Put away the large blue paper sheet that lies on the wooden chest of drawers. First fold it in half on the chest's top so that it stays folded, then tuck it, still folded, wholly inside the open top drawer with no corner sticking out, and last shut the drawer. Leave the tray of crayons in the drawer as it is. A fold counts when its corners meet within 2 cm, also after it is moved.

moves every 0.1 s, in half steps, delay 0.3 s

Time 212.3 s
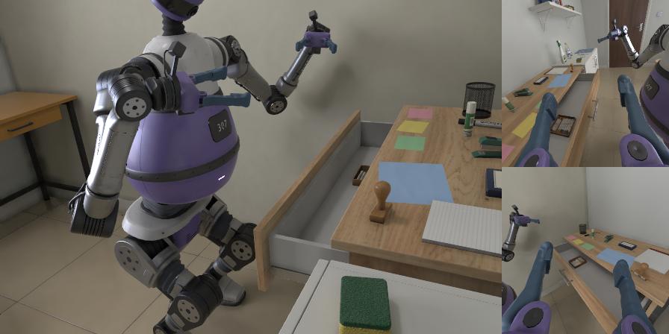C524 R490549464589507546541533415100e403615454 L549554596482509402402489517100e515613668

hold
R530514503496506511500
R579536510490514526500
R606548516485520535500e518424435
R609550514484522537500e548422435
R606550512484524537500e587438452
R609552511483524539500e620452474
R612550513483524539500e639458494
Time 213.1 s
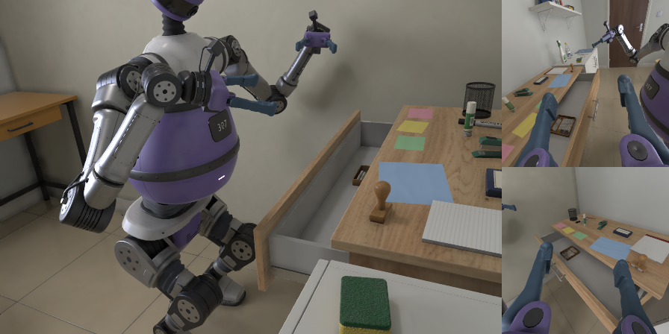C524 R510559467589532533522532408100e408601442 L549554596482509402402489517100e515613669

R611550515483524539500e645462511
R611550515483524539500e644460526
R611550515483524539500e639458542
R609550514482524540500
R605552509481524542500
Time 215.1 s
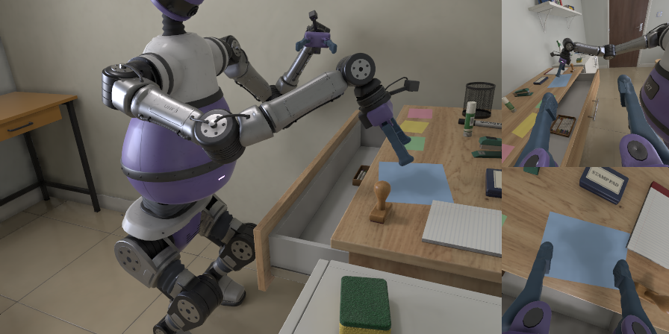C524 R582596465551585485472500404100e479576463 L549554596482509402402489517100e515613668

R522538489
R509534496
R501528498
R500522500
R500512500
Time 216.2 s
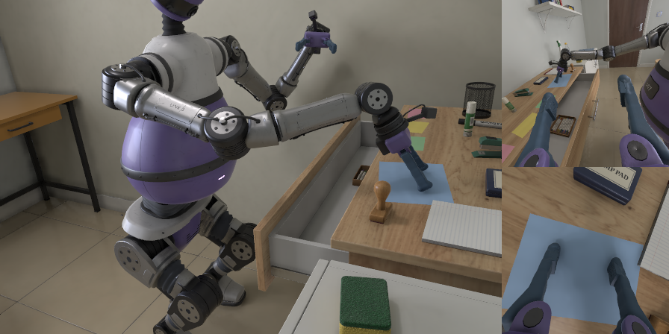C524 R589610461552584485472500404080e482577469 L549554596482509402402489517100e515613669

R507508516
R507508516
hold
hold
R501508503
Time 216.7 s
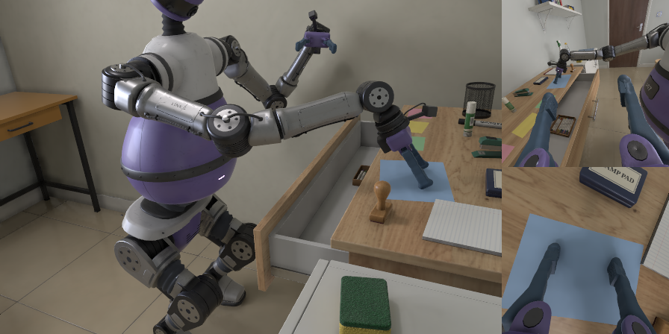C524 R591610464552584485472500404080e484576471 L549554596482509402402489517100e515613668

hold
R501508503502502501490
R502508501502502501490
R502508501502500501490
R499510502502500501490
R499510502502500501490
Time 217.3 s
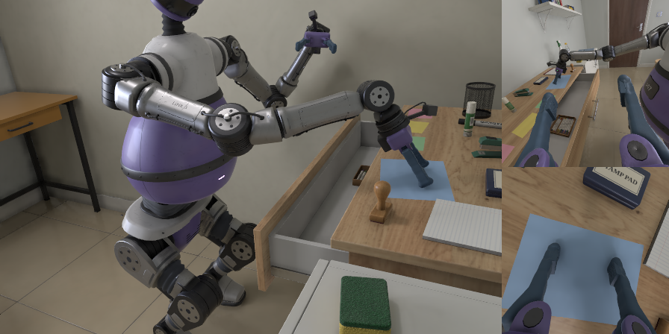C524 R592610465551584485472500404078e484576472 L549554596482509402402489517100e515613669

R500510500502500501490
R500510500502500501490
R500510500502500501490
R500510500502500501490
R500510500502500501490
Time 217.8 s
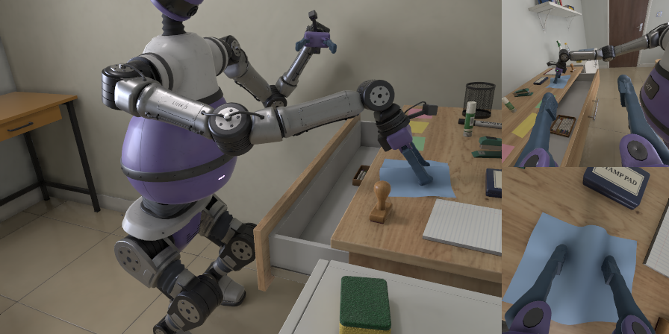C524 R592609465552584485472500404055e484576471 L549554596482509402402489517100e515613669

R499510502502500501490
hold
hold
hold
hold
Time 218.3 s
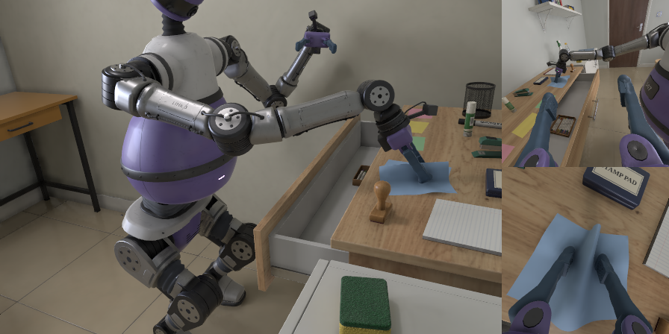C524 R592609465552584485472500404032e484576471 L549554596482509402402489517100e515613668

hold
R500494500
R500480500
R500466500
R499464502
R500478500
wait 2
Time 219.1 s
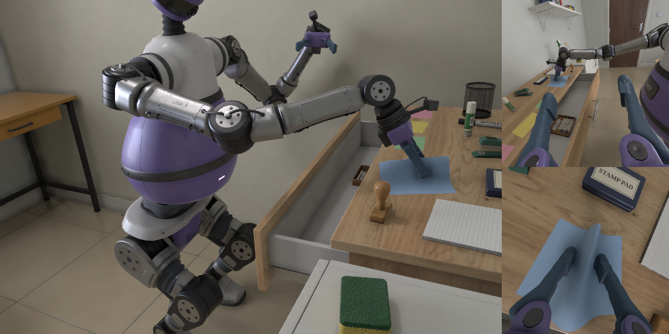C524 R591604465551585485472501404032e485573471 L549554596482509402402489517100e515613669

hold
R497478505492486498490e492506493
R492456509483474493490
R488446509480470491490
R488452509480466491490
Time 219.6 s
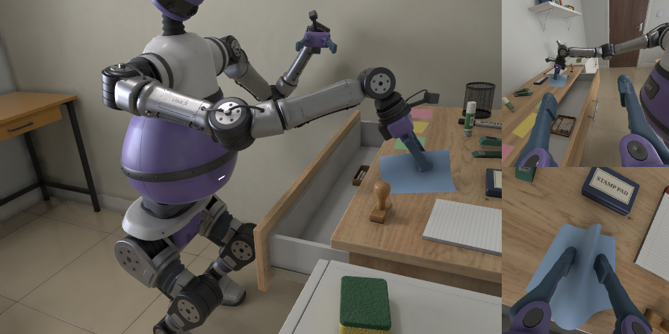C524 R591601466552584486476499403031e484573470 L549554596482509402402489517100e515613669

R493466508475458491490
R496482507472454489494
R499492506473452487494
R499494506473452487494
R497496505470452488500
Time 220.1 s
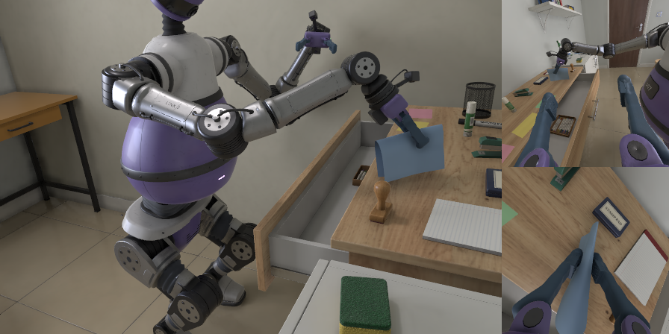C524 R589590468565575489510477403012e478574462 L549554596482509402402489517100e515613668

R497498505470452488500
R497500505472452489500
R497500505473450487500
R497500505471450486500
R494500506470452488500
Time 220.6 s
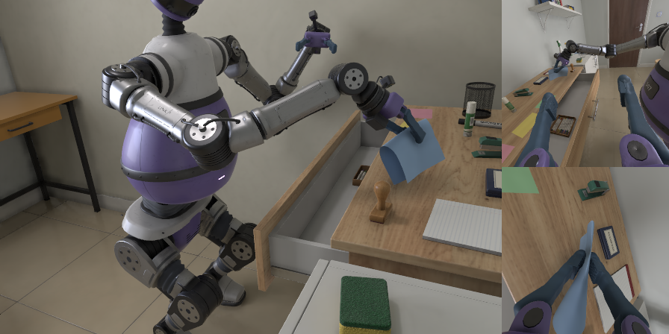C524 R588589470575566502546449427002e471577455 L549554596482509402402489517100e515613668

R490504510473458487500
R484512512477466484500
R473526515482480483500
R465538517487494481500
R464540519492500486500e454548488
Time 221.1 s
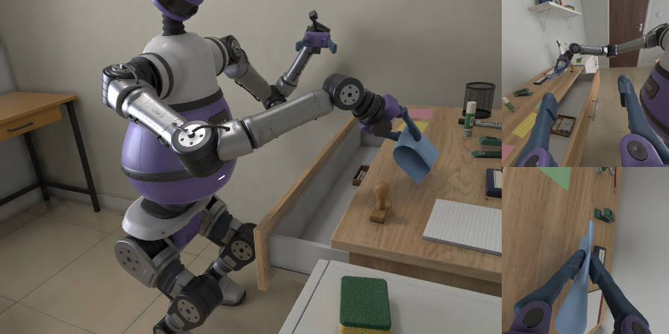C524 R586590472579558518561428466002e466579450 L549554596482509402402489517100e515613668

R467538518496500491500
R471536516498500492500
R474534513497500494500
R484522507
hold
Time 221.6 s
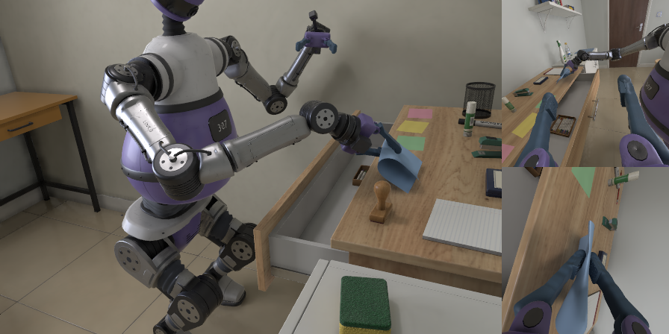C524 R577601477585549516552419473002e454590447 L549554596482509402402489517100e515613669

hold
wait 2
R500500500500500500540
R500500500500500500540
R500500500500500500540
R500500500500500500539
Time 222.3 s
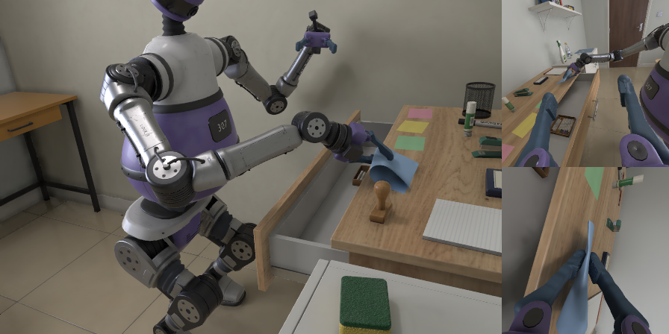C524 R575603478586549516551418474002e452592447 L549554596482509402402489517100e515613669

hold
hold
hold
hold
hold
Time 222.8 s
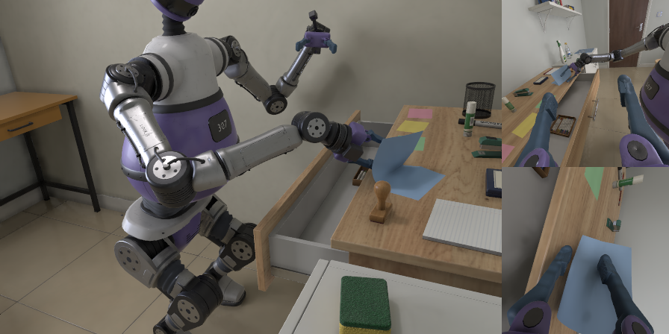C524 R575603478586548516551418474045e452592447 L549554596482509402402489517100e515613669

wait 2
R495490493508514514480
R490480485517530530500
R487474483521534537500
R486476480521534537500
R483476477520534534500
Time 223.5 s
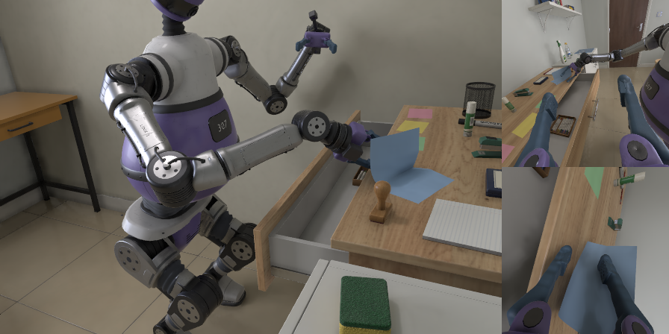C524 R574602477583554512555423467045e455590447 L549554596482509402402489517100e515613669

R482478474520534534500
R485480469518532533500
R492486466516528529500
R504498468509516517500
R517508470
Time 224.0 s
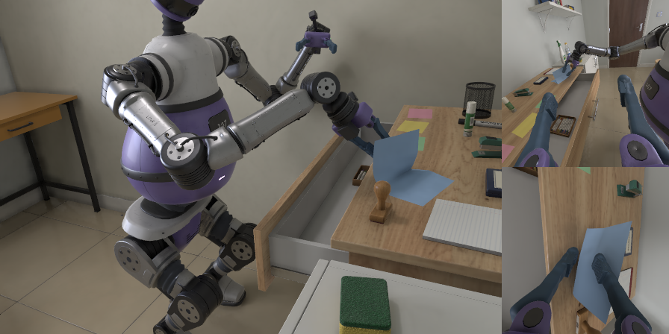C524 R569595470563578501560453435025e464580449 L549554596482509402402489517100e515613669

R521516471
R520516472
R512510484
hold
hold
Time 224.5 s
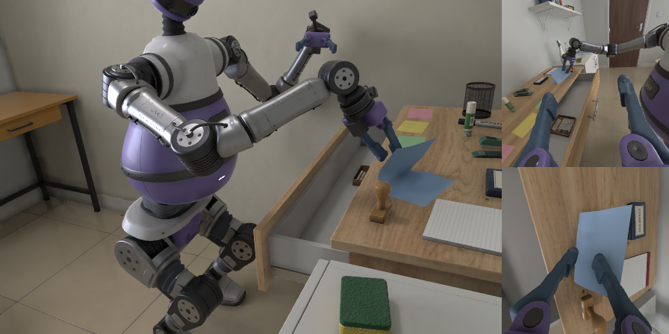C524 R572596462554584500557463427025e467577451 L549554596482509402402489517100e515613669

hold
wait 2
R508506491500494500500
R516512479500488500500
R517516478500488500500
R514520480500490500500
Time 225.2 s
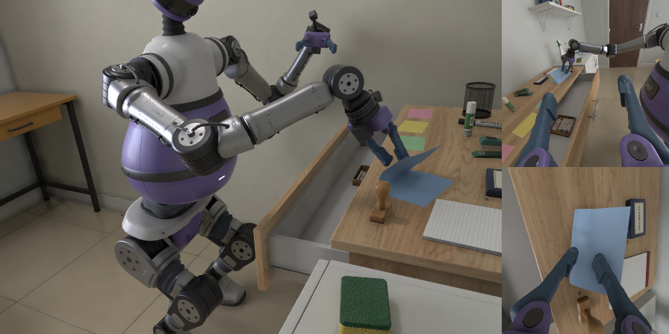C524 R573597460554584500558462427025e468577452 L549554596482509402402489517100e515613669

R510524487500494500500
R507526492
R504528497
R503528499
R500526500
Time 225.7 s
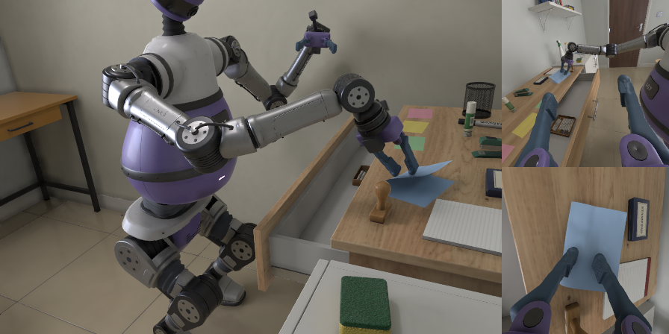C524 R577603455554584505564463433025e470577453 L549554596482509402402489517100e515613669

R500522500
hold
R500510500
R499488502
R498464508499498502500
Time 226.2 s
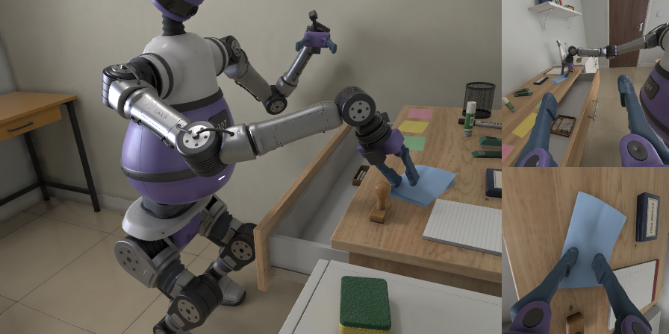C524 R577608455555584504563462433025e469579454 L549554596482509402402489517100e515613669

R504452521498482499500
R512456536500466500500
R518466545500458500500
R520470546500456500500
R514484528500472500500
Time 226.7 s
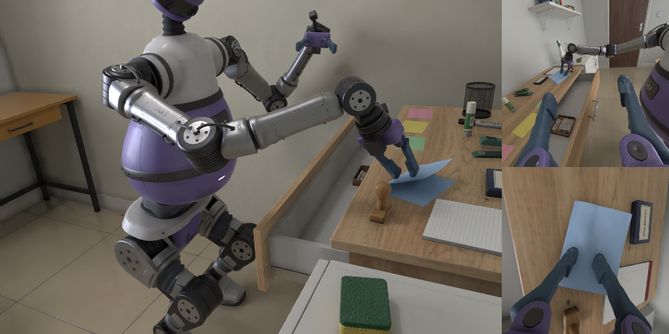C524 R578601458553584509570462439025e472575455 L549554596482509402402489517100e515613669

R504494509
R500500500
hold
hold
R507508513500514500475
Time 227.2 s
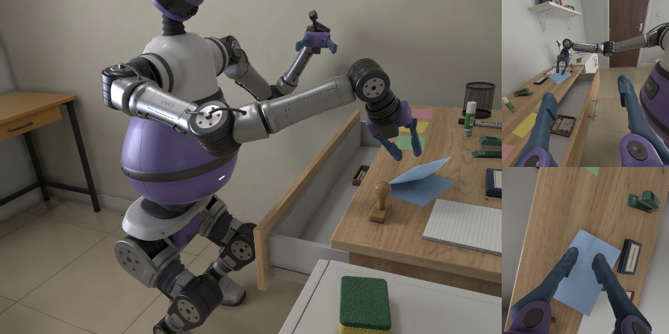C524 R581596466549584522583462458025e477571459 L549554596482509402402489517100e515613669

R512516523501526498500
R516520529501532498500
R517520528500532500500
R518522524500530500500
R518526517502526501500e514514524
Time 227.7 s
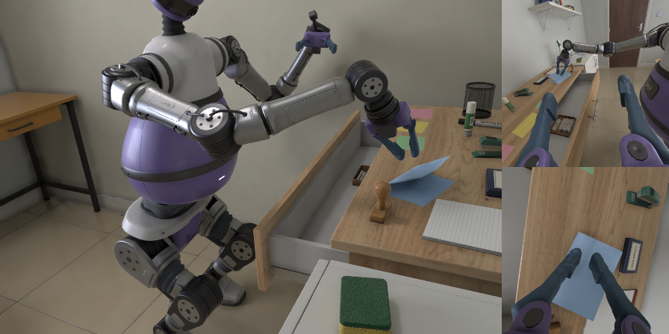C524 R583598469552584515576462448000e477573460 L549554596482509402402489517100e515613669

R517538507500514500500
R515546497500504500500
R510540494
R503524499
R499512502
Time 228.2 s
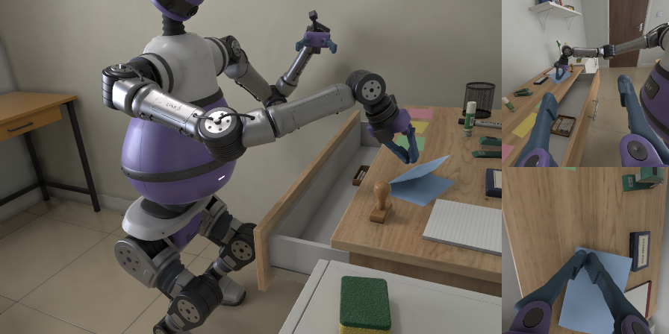C524 R588606474554584504563462432000e480577465 L549554596482509402402489517100e515613669

R497506501
R489484499
R478458494
R455454474
R439478454
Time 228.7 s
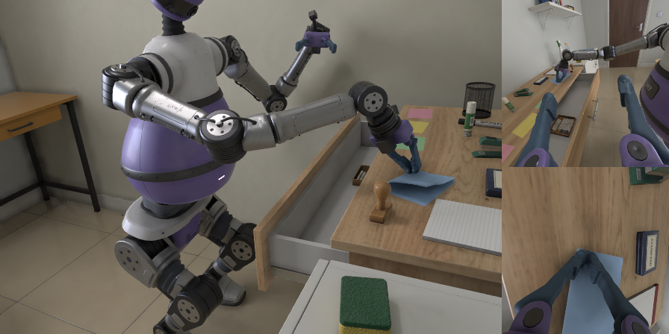C524 R588610473554584504563463432000e479577464 L549554596482509402402489517100e515613669

R463518456
R495544472
R506542490
R502528497
R500514500
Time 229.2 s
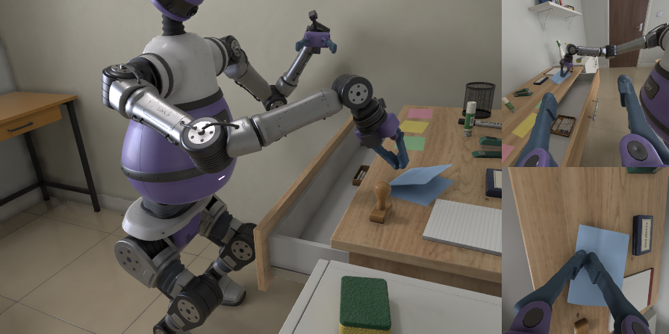C524 R579606465554584504563463432000e471579456 L549554596482509402402489517100e515613669

R498508499
R491488495
R481468489
R462462474
R448480457e456508464
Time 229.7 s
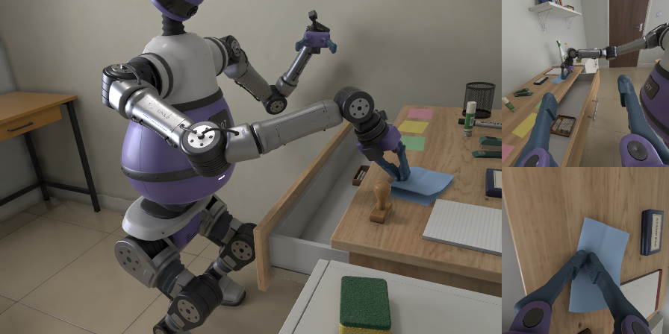C524 R579610464554584505563463432000e470580455 L549554596482509402402489517100e515613669

R463514461
R485534473500500500500
R498534487
R500526496
R500514500
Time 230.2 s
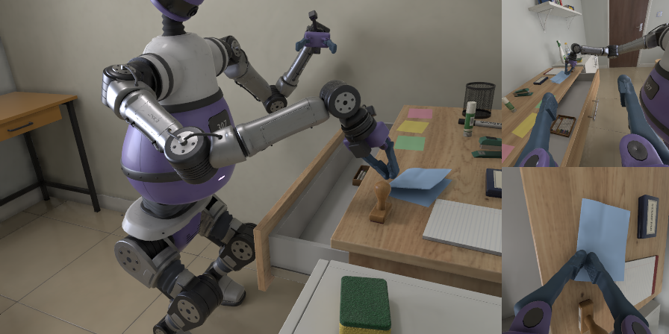C524 R570607456554584505563463432000e462582449 L549554596482509402402489517100e515613669

R499508502
R499488502
R503464504
R517450514
R529454526
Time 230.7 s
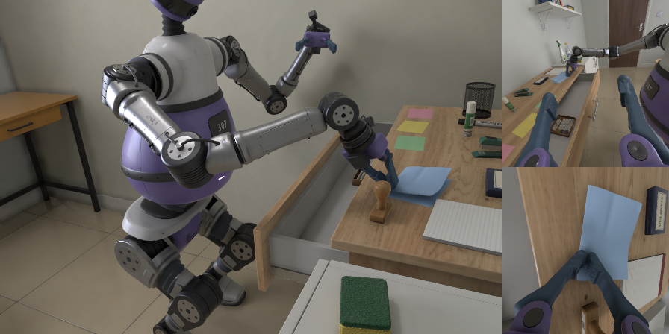C524 R569610455555584504563462432000e462583449 L549554596482509402402489517100e515613669

R540464534
R543472538
R529484526
hold
hold
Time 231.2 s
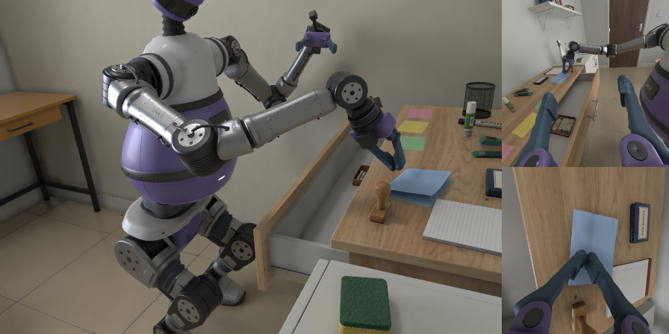C524 R577599461554584504563463432000e471575454 L549554596482509402402489517100e515613669

hold
hold
hold
R500500500
R492506491500492500500
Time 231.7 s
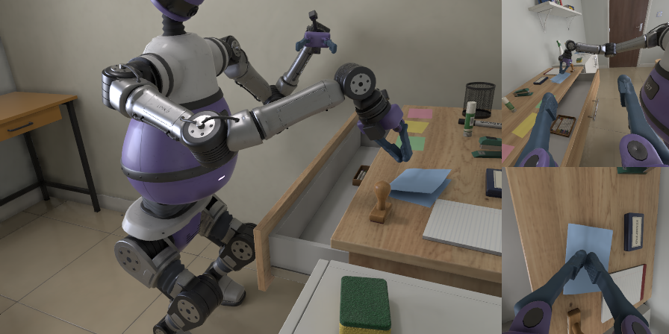C524 R579597463554584504563462432000e473575455 L549554596482509402402489517100e515613669

R475522475500478500500
R469540466500474500500
R479554477500484500500
R492554491500494500500
R498540499
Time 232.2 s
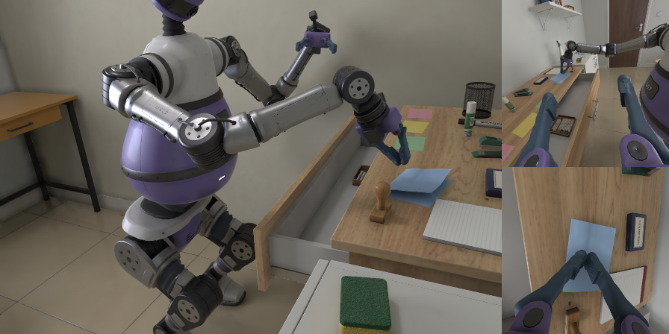C524 R575601460554584510570462439000e468577452 L549554596482509402402489517100e515613669

R499522497
hold
R498500499
R497476498
R491460488
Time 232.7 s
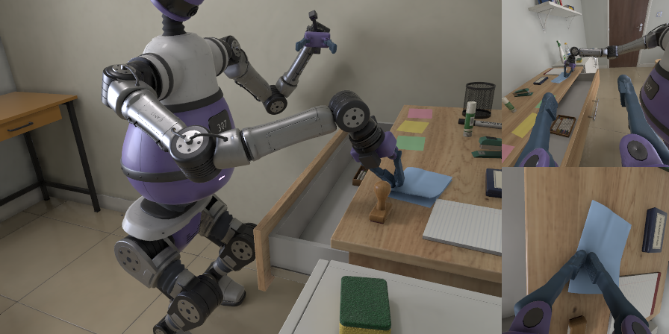C524 R574610458554583512573462443000e466581451 L549554596482509402402489517100e515613669

R475462467
R470490460
R483526477
R496542495e495524504
R500534500
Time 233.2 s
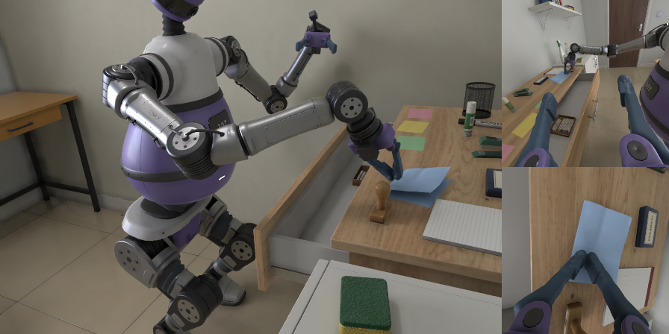C524 R570603453553584512573462443000e462579447 L549554596482509402402489517100e515613669

R500520500
R500510500
R500500500
R500476500
R507454508
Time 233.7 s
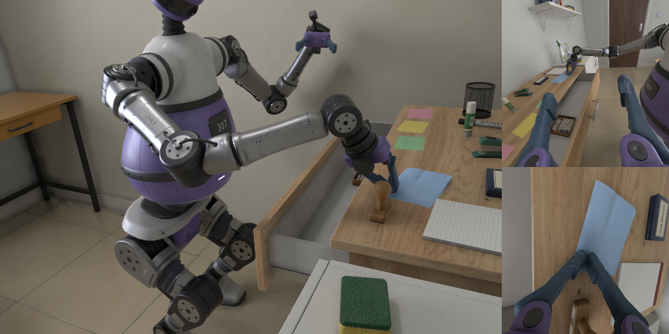C524 R569610451554584512573462443000e461582448 L549554596482509402402489517100e515613669

R520448525
R533460539
R540470548
R535478540
R518488521
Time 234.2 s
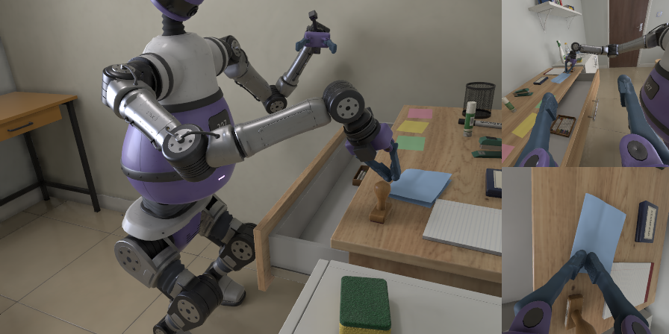C524 R572601455553584512573462443000e467577450 L549554596482509402402489517100e515613669

hold
hold
hold
R521518528
R539538552500502500500
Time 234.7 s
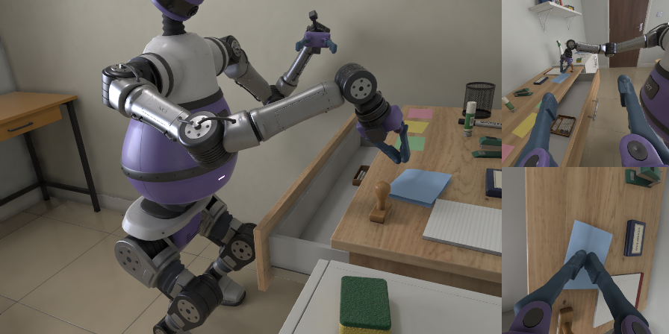C524 R577597462553584512573462443000e471574454 L549554596482509402402489517100e515613669

R534554545
R516556521 L500500500
R503544506
R502528501
R500512500
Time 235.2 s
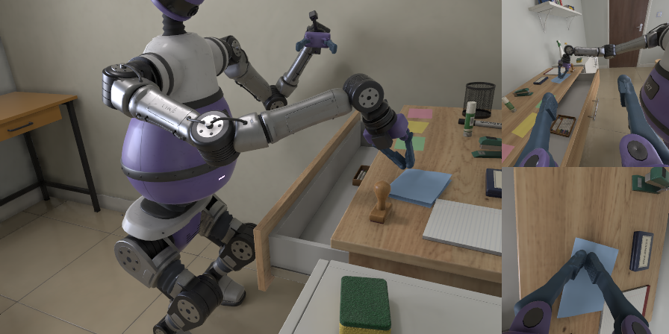C524 R583608470553584512572463442000e476578460 L549554596482509402402489517100e515613669

R498508499
R500484496
R499458486
R500458459
R498484435
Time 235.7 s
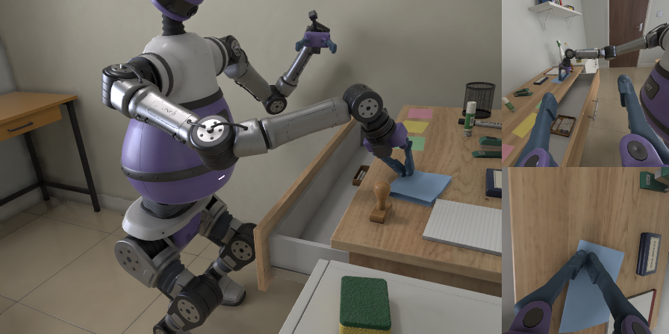C524 R584609470553584512572462442000e476578460 L549554596482509402402489517100e515613669

R498518442
R499536465
R500534484
R497524496
R489512508500498500500
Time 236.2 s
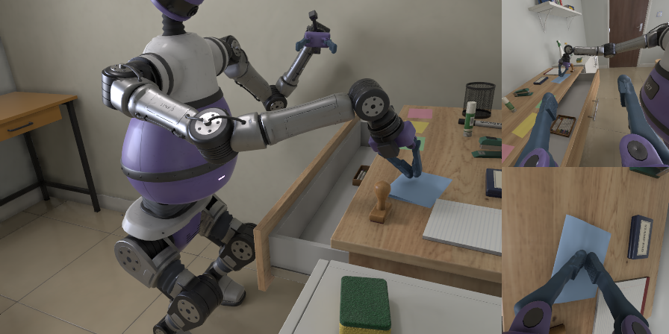C524 R583607458553584512572463442000e475575458 L549554596482509402402489517100e515613669

R479506513499494502500e485518489
R473506515499492502500
R471506518502492501500
R471506518502492501500
R474506518499492502500
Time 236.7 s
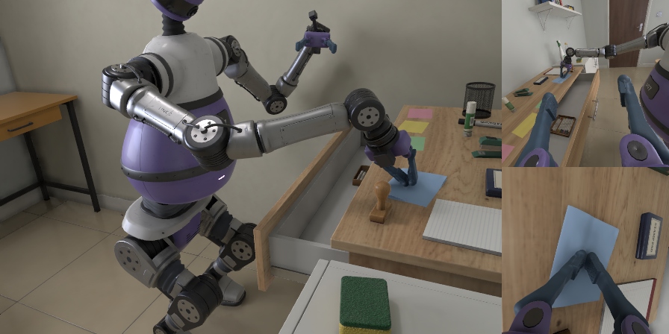C524 R580610459553584513574462445000e472579456 L549554596482509402402489517100e515613669

R472506517499492502500
R471506518502492501500
R471506518502492501500
R473506519501492503500
R474506518501492503500
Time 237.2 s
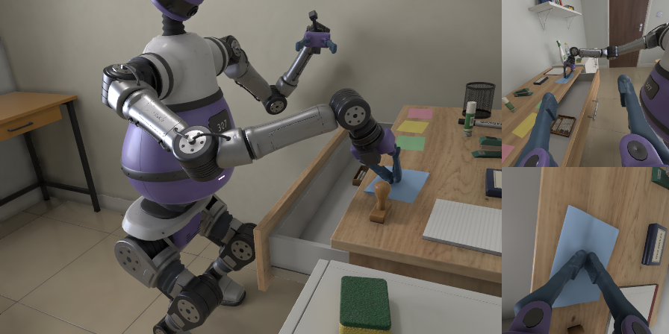C524 R572610464552584517578462450000e466582452 L549554596482509402402489517100e515613669

R472506517499490502500
R471506518500490500500
R474504518502492501500
R484494512
R494482503
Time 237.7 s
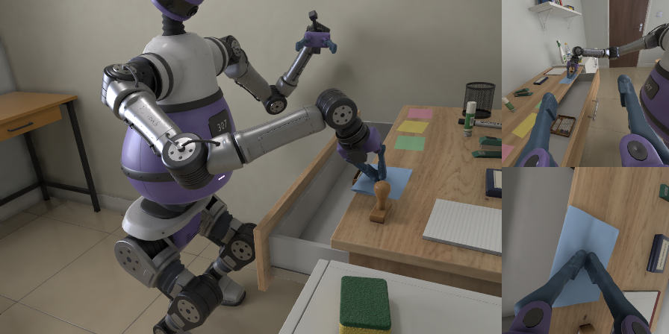C524 R565610468550584521582462457000e460584449 L549554596482509402402489517100e515613669

R499462502
R499454502
R499470502
R500490500
hold
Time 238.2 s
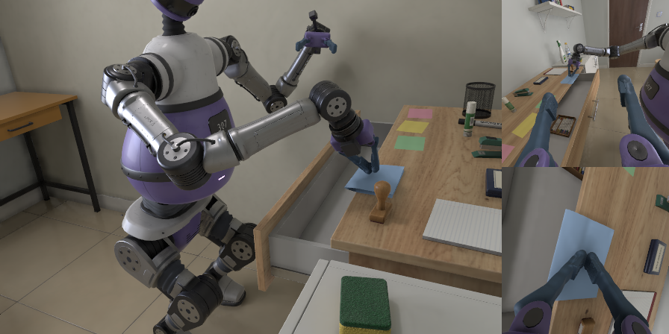C524 R563603470549584522583463458000e460582447 L549554596482509402402489517100e515613669

hold
hold
R489502503492498482535
R476502510485496462500e431544475
R469500510483496456500e420550475
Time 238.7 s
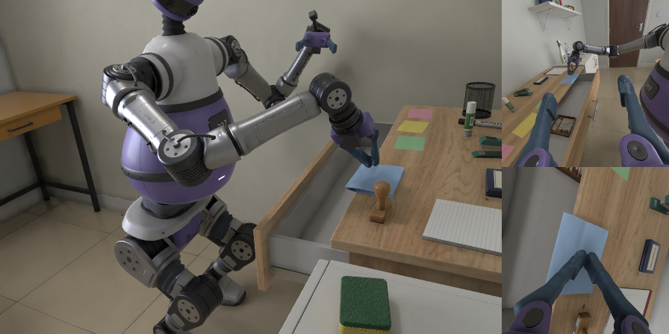C524 R563602470549584523583463458000e461581447 L549554596482509402402489517100e515613669

R471498511483496456500
R471500511483496456500
R471502511485496457500
R475512511487496465500
R481522510491496474500
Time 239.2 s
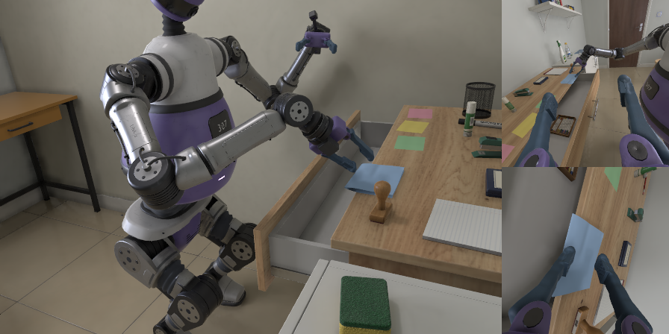C524 R556602473578562513562428470035e440592441 L549554596482509402402489517100e515613669

R490534506496498486500
R498540499
R510532494
R518518492
R522508489
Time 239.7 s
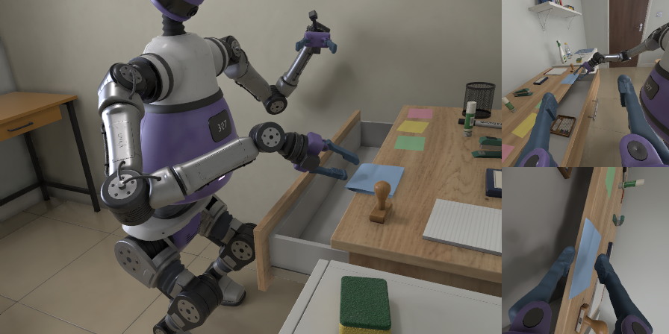C524 R551608474588546511547415476035e429600442 L549554596482509402402489517100e515613669

R522504489
R514502492
hold
R500500500
hold
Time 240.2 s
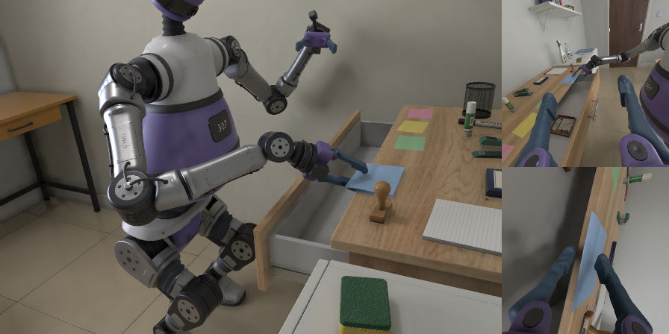C524 R556611472588546511547415476035e432600443 L549554596482509402402489517100e515613669

R500500500500500500465
hold
hold
hold
hold
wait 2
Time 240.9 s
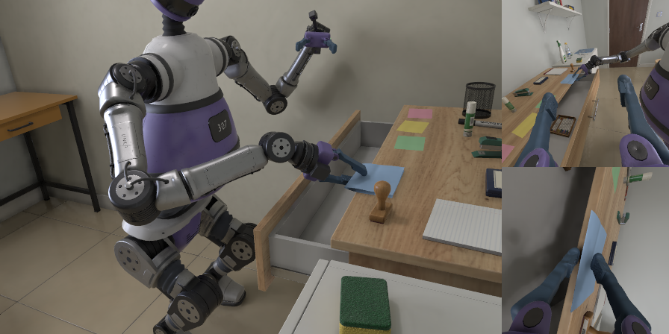C524 R556611472588546511547415476001e432600443 L549554596482509402402489517100e515613669

hold
R486480508504500509500
R471460516507502516500
R459454520510502519500
R450466527511500522500
R440480533513500526500
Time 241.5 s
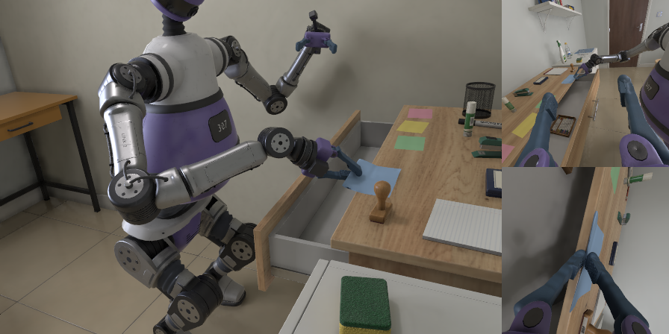C524 R553607473585551512552419474001e432597442 L549554596482509402402489517100e515613669

R434498536515500527500
R444524530512498520500
R462550522507498516500
R487564511504500509500
R507566499
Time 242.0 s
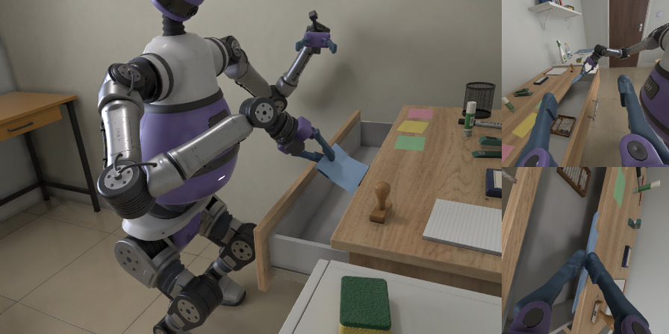C524 R538604482573566518567435465001e429593438 L549554596482509402402489517100e515613669

R527558488498498495500
R544548479498498487500
R553538475495498484500
R555528471494498483500
R554520473494498485500
